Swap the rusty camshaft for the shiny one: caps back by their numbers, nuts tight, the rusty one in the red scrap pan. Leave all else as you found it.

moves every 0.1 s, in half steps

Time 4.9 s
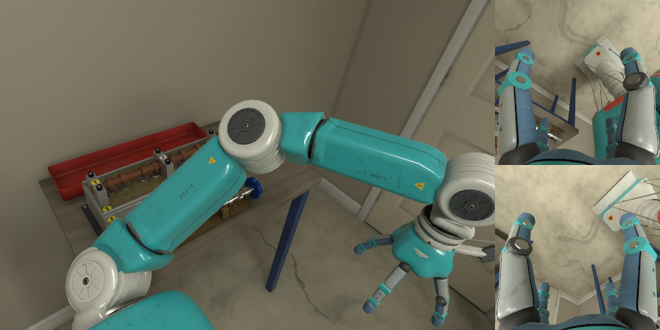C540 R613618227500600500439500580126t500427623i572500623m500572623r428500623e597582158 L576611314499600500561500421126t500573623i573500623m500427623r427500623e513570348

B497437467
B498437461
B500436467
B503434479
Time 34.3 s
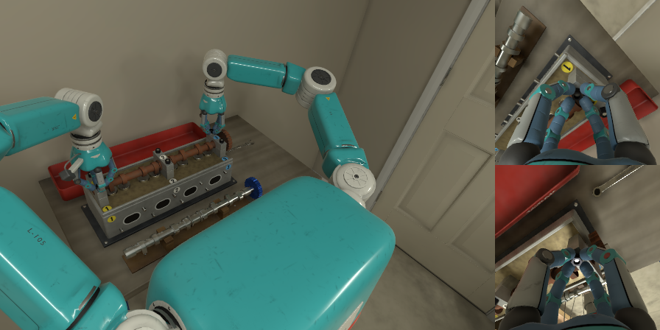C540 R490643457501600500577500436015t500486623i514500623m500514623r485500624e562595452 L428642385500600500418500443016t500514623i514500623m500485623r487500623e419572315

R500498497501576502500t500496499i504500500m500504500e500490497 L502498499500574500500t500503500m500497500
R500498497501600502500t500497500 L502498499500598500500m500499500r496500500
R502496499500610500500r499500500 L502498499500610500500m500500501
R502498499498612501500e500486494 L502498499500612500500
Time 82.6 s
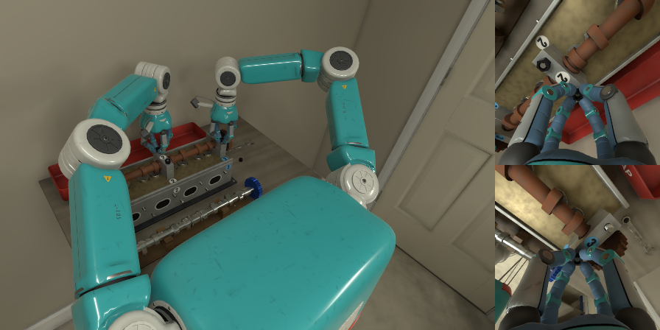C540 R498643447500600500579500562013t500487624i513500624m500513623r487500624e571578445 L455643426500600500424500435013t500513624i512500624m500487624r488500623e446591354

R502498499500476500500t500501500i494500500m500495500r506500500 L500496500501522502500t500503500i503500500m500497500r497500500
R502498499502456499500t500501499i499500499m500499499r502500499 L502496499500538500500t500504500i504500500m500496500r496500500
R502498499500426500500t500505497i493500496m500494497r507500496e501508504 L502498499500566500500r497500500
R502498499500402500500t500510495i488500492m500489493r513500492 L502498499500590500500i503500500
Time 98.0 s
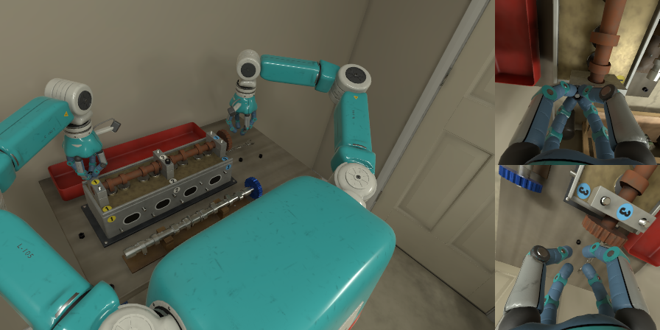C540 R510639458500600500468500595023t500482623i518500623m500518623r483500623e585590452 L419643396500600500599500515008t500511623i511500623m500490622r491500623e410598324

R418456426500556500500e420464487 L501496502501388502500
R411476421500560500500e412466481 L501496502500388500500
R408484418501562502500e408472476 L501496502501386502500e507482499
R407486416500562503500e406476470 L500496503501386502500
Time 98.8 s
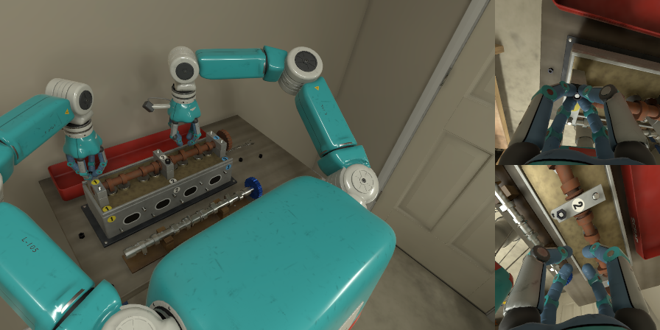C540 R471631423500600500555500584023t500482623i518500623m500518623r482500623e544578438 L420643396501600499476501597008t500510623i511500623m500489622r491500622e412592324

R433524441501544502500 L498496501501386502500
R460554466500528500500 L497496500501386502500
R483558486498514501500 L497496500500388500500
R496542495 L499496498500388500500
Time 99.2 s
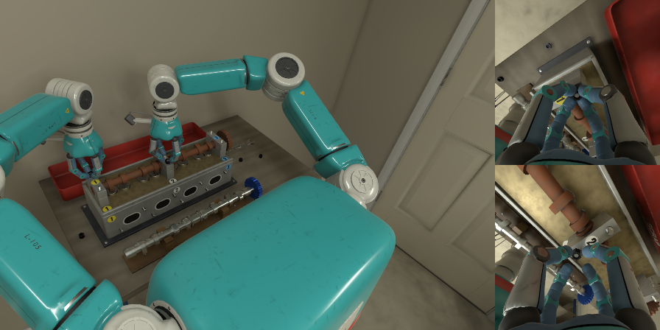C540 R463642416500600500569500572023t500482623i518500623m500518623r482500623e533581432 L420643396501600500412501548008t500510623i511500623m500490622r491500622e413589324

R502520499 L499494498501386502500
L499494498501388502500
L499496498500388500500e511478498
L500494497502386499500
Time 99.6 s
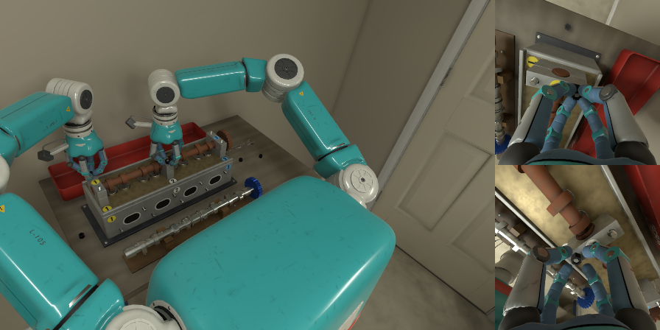C540 R463643416500600500569500572023t500482623i518500623m500518623r482500623e533582433 L419643396500600500406500467008t500511623i511500623m500490622r491500622e415585324

L500494497500388500500
L500496497500396500500
L502494499501434502500
L503494497501476502500
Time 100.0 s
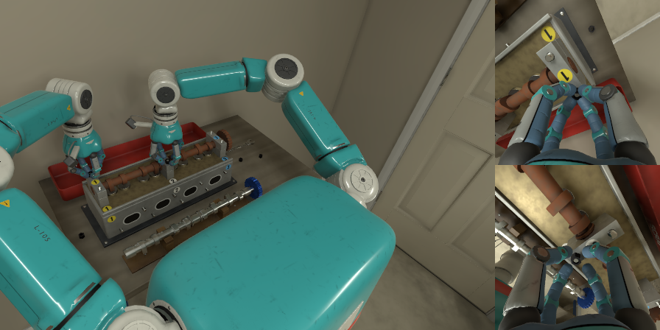C540 R463643416500600500569500572023t500482623i518500623m500518623r482500623e533582433 L419643396500600500441500419008t500511623i511500623m500490622r491500622e417582324

L503496497500496500500m501530476r529501476
hold
Rt500504500i496500500m500496500r504500500 Lt500482488i474501482m501524483r523501483
R502498496500498500500i495500500 L502494499500502500500t500494496i490500495m500509495r509500495
R503500495500496500500t500505500i495500500m500496500r505500500 L502494499500504500500t500501500i501500500m500499500r499500500
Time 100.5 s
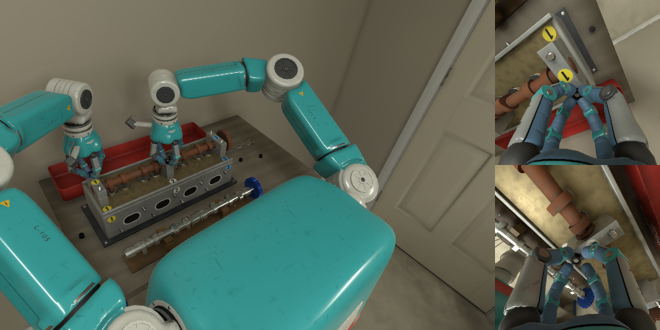C540 R463643416500600500569500573018t500485623i516500623m500516623r484500623e533582433 L419643396500600500441500419009t500511623i512500623m500489623r491500623e417582324

R503500497501494502500t500505500i495500500m500495500r505500500 L502494499500506500500t500502500i502500500m500498500r498500500
R502498499501494502500t500505500i495500500m500495500r505500500 L502496499500508500500t500503500i503500500m500497500r497500500
R502498499500496500500t500503500i494500500m500495500r505500500 L502496499500522500500t500503499i503500499m500497499r497500499
R502498499500492500500t500499500i499500500m500495500r500500499 L502498499500542500500
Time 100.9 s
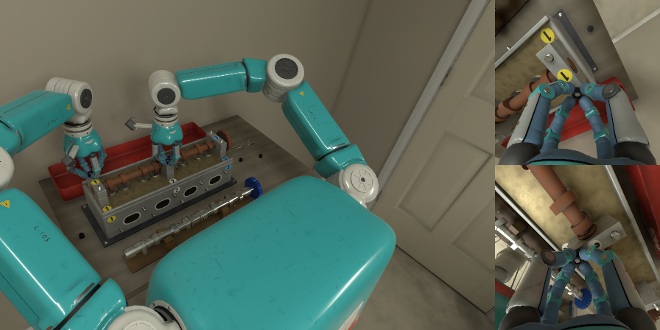C540 R463644416499600500566500575011t500488624i512500624m500512624r487500624e533582433 L419643396500600500434500425015t500515623i515500623m500486623r487500623e416582324

R502498499500476500500t500509495i486500492m500487493r514500492 L502498499500570500500t500501500i502500500m500498500
R502500499500456500500t500518489i474500482m500476483r526500483 L502498499500592500500t500501500m500498500r497500500
R502498499500426500500t500525482i466500472m500469473r533500474e497512505 L500496497500604500500t500501501m500498501r497500501
R502496499502402499500t500524483i468500473r531500475 L500496497500608500500i501500500
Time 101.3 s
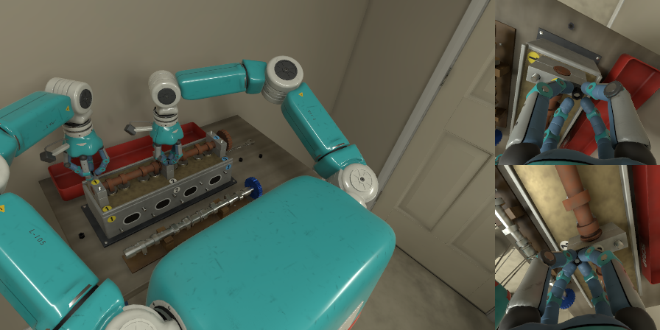C540 R463644416499600500537500593008t500489623i510500623m500510623r489500622e533584434 L419643396500600500403500477019t500516623i516500623m500484622r485500622e414586323

R502496499502390499500i468500474m500470475r530500476 L502498499500608500500
R502496499500388500500 L502498499501606502500
R502496499499388498500t500523484e498518510 L502496499501606502500r499500500e496508498
R502496499500388500500 L502496499500608500500
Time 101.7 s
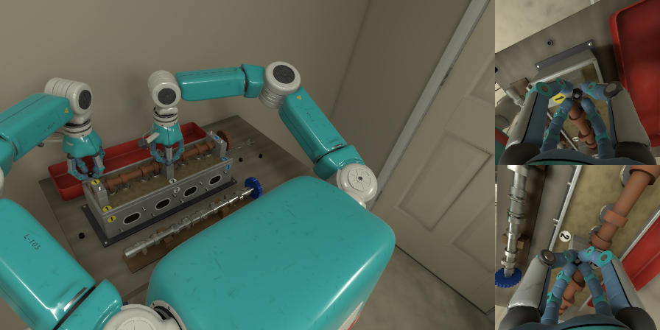C540 R463644416500600500458500591007t500490623i510500623m500510622r489500622e533589436 L419643396500600500416500554020t500517623i517500623m500483623r483500623e413589323

R502496499500388500500 L502496499498608501500
R502496499500386500500e497516505 L502498499498606501500
R502496499502386499500 L502498499500606500500
R503496500500388500500 L502498499500608500500
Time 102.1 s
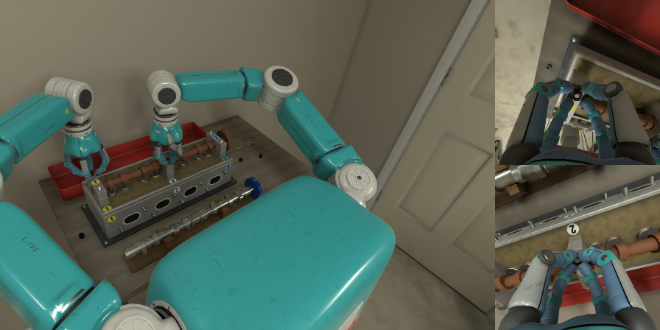C540 R463644416500600500404500529007t500490623i510500623m500510622r489500622e532592438 L419643396500600500479500598020t500517623i517500623m500483623r483500623e412592324

R503496500500388500500e497516505 L502498499500608500500
R503496500500388500500 L502496499500608500500
R503496500502388499500 L503496497500606500500
R503496500502388499500e497512503 L502498499500606500500
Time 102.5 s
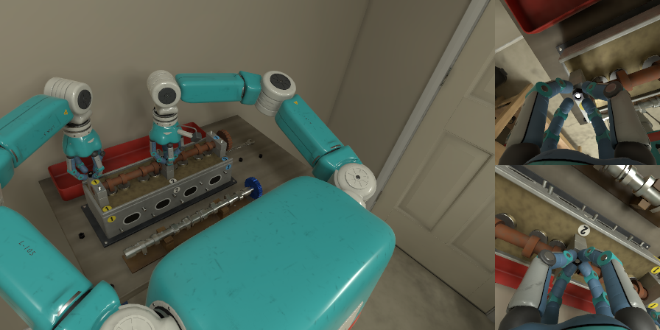C540 R463644416500600500414500449007t500490623i510500623m500510622r489500622e531596439 L419643396500600500555500583020t500517623i517500623m500483623r483500623e410595324

R503496500500388500500 L502498499498608501500
R503496500500388500500 L502498499498608501500
R503496500500388500500e500510503 L503498500500606500500
R502496499500388500500 L503496500500606500500
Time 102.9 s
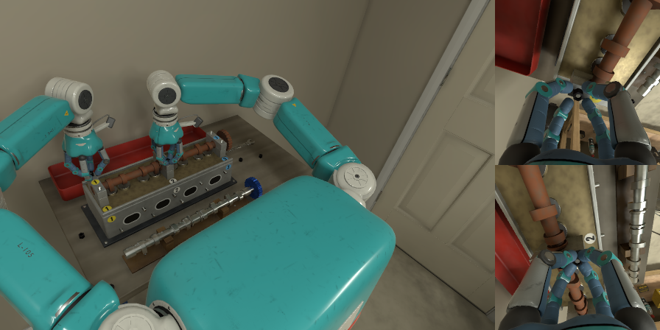C540 R463644416500600500480500402007t500490623i510500623m500510622r489500622e531599440 L419643396500600500598500519020t500517623i517500623m500483623r483500623e410598325

R502496499500388500500 L502496499500608500500e498506501
R502496499500386500500 L502496499500608500500
R502496499500386500500 L502498499500608500500
R502496499500388500500e497504500 L502498499500608500500
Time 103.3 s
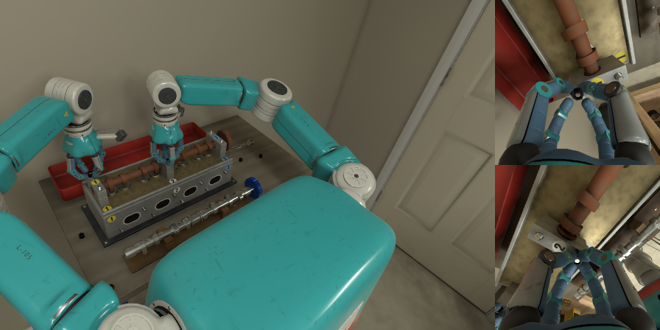C540 R463644416500600500559500419007t500490623i510500623m500510622r489500622e530602440 L419643396500600500582500443020t500517623i517500623m500483623r483500623e409599325

R502496499500388500500 L502498499498606501500
R502496499500396500500i469499475r530499477 L502496499498600501500
R502496499500434500500 L502496499500564500500
R502496499500474500500
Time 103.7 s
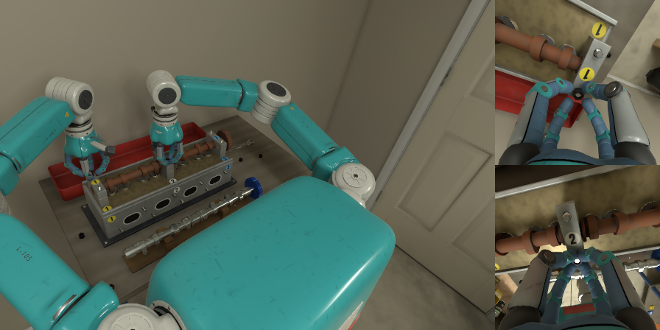C540 R463644416500600500597500475007t500490623i510500623m500510622r489500622e530603440 L419643396500600500529500404020t500517623i517500623m500483623r483500623e409601325

hold
Ri469499475r530499477 L502496499500500500500
Ri469499475r530499477
Ri469499475r530499477
Rt500518488i475499482m500475482r524499484 Lt500495500i496500500m500504500r504500500
R502496499501502502500t500506497i491500495m500491495r509500496 L502498499500498500500m500505500r505500500
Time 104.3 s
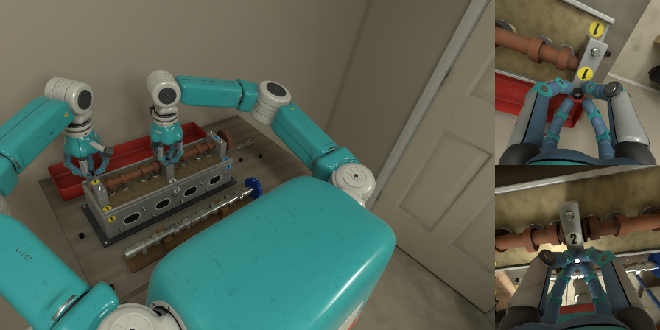C540 R463644416500600500597500478007t500490623i510500623m500510623r489500622e530603440 L419643396500600500528500404019t500516623i517500623m500483623r483500623e409601325

R502496499501504502500t500499500i501500500m500501500r499500500 L502500499500496500500t500495500i495500500m500505500
R502496499500506500500t500498500i502500500m500502500r498500500 L502500499500494500500t500496500i495500500m500506500r505500500
R502496499500510500500t500497500i503500500m500503500r497500500 L502498499500490500500t500500499i495500500m500505500r505500500
R502498499500524500500t500497499i503500499m500503499r497500499 L502498499500476500500t500500499i500500499m500501500r503500500
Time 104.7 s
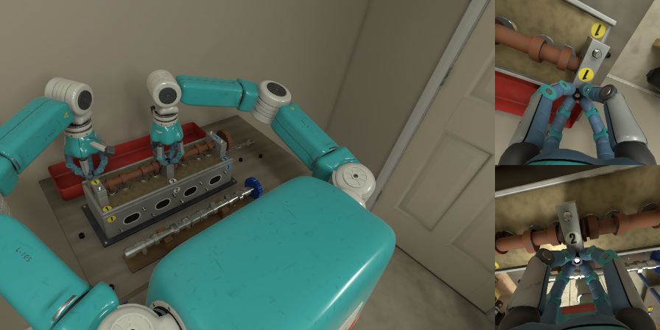C540 R463643416500600500596500473013t500487623i513500623m500513623r487500623e530603440 L419643396500600500532500405011t500513624i513500624m500488624r488500624e409601325

R502498499500544500500t500497499i503500499r497500499 L502498499500456500500t500494497i494500497m500506496r506500497
R500496500500574500500t500498500i502500500m500502500e500488497 L502498499500426500500t500489495i489500494m500511493r511500493
R502496499500598500500i502500500m500502500r499500500 L502498499501400502500t500487494i485500492m500516491r515500491
R502496499500608500500t500499501m500502501r499500501 L502496499501390502500t500490495i488500494m500513493r512500493e503484497
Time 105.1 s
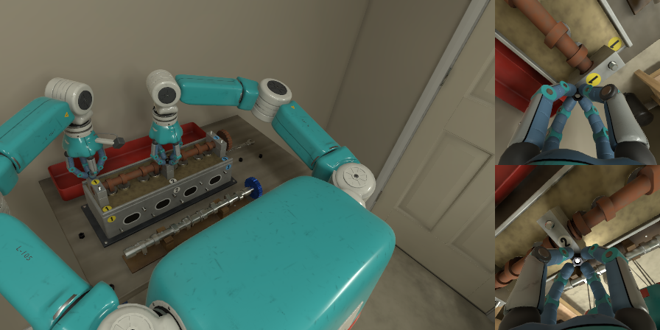C540 R463643416500600500571500429018t500484623i516500623m500515622r484500622e530601440 L419643396500600500575500434009t500512623i511500623m500489623r489500623e409600325

R502498499501610502500r499500501 L502496499502388499500
R502498499501612502500i501500500 L502496499502388499500
R502498499500612500500m500501500e503486497 L502496499500388500500t500490495m500513493r512500493
R502496499500612500500 L502496499500386500500
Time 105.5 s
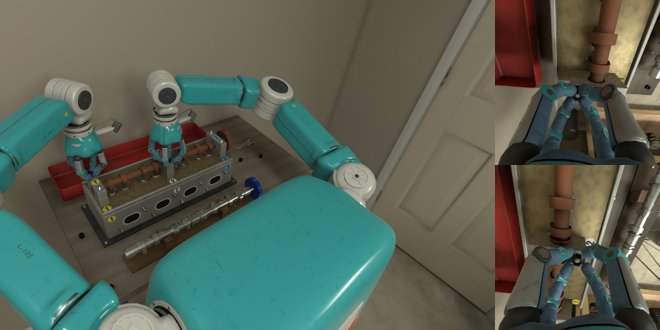C540 R463644416500600500496500400020t500483623i517500623m500517623r483500623e531599439 L419643396500600499599500510009t500511623i511500623m500489623r489500623e410598324

R502496499500610500500 L502496499501386502500i487500493m500514492r513500492
R502498499498610501500e504488499 L502496499501388502500t500489494
R502498499501612502500 L501496502500388500500e507482499
R502496499501612502500 L500496500500388500500r514500492
